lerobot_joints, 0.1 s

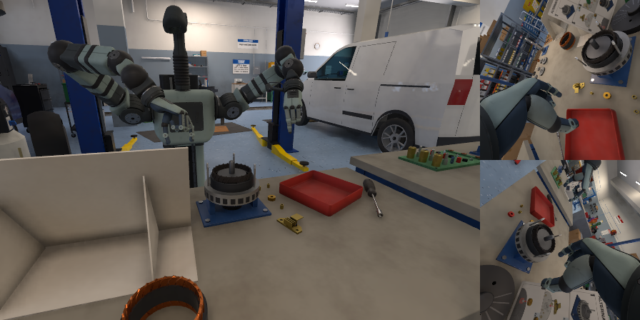R joints 142 36 55 108 28 -18 -76, 512 -63 220, 28 2 -96, 36 93 12, 35, tips 13 8 105, 13 75 106, 5 36 63, -8 34 55. L joints 155 52 43 101 53 -22 -68, 516 281 232, 5 7 -100, -87 49 -1, 35, tips 13 -8 104, 12 -74 106, 5 -37 63, -9 -34 55. Torso joints 620. Base. Camera 1184 -107 384, -90 30 -33, 31 95 1
{"right_j1.pos": 141.9, "right_j2.pos": 35.5, "right_j3.pos": 54.5, "right_j4.pos": 107.7, "right_j5.pos": 28.3, "right_j6.pos": -18.2, "right_j7.pos": -75.5, "right_grip.pos": 43, "right_thumb_x.pos": 12.6, "right_thumb_y.pos": 8.2, "right_thumb_z.pos": 104.7, "right_index_x.pos": 12.7, "right_index_y.pos": 74.6, "right_index_z.pos": 105.7, "right_middle_x.pos": 5.0, "right_middle_y.pos": 36.4, "right_middle_z.pos": 62.8, "right_ring_x.pos": -8.2, "right_ring_y.pos": 33.7, "right_ring_z.pos": 55.3, "left_j1.pos": 154.9, "left_j2.pos": 51.6, "left_j3.pos": 43.2, "left_j4.pos": 101.5, "left_j5.pos": 53.4, "left_j6.pos": -22.0, "left_j7.pos": -68.0, "left_grip.pos": 43, "left_thumb_x.pos": 12.5, "left_thumb_y.pos": -8.0, "left_thumb_z.pos": 104.4, "left_index_x.pos": 12.5, "left_index_y.pos": -73.6, "left_index_z.pos": 105.6, "left_middle_x.pos": 5.5, "left_middle_y.pos": -36.8, "left_middle_z.pos": 62.7, "left_ring_x.pos": -8.5, "left_ring_y.pos": -34.1, "left_ring_z.pos": 55.3, "t1.pos": 619.9, "forward.pos": 0.0, "left.pos": 0.0, "turn_left.pos": 0.0}

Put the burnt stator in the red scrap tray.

{"right_j1.pos": 141.0, "right_j2.pos": 26.5, "right_j3.pos": 54.6, "right_j4.pos": 107.6, "right_j5.pos": 28.2, "right_j6.pos": -8.8, "right_j7.pos": -76.1, "right_grip.pos": 25, "right_thumb_x.pos": 12.6, "right_thumb_y.pos": 19.2, "right_thumb_z.pos": 104.6, "right_index_x.pos": 12.7, "right_index_y.pos": 64.5, "right_index_z.pos": 105.7, "right_middle_x.pos": 4.9, "right_middle_y.pos": 35.7, "right_middle_z.pos": 63.4, "right_ring_x.pos": -8.2, "right_ring_y.pos": 33.8, "right_ring_z.pos": 55.3, "left_j1.pos": 153.0, "left_j2.pos": 50.1, "left_j3.pos": 43.4, "left_j4.pos": 101.4, "left_j5.pos": 49.4, "left_j6.pos": -23.0, "left_j7.pos": -74.4, "left_grip.pos": 26, "left_thumb_x.pos": 12.5, "left_thumb_y.pos": -18.4, "left_thumb_z.pos": 104.4, "left_index_x.pos": 12.5, "left_index_y.pos": -64.9, "left_index_z.pos": 105.6, "left_middle_x.pos": 5.5, "left_middle_y.pos": -36.7, "left_middle_z.pos": 62.6, "left_ring_x.pos": -8.5, "left_ring_y.pos": -34.1, "left_ring_z.pos": 55.2, "t1.pos": 619.9, "forward.pos": 0.0, "left.pos": 0.1, "turn_left.pos": 0.0}
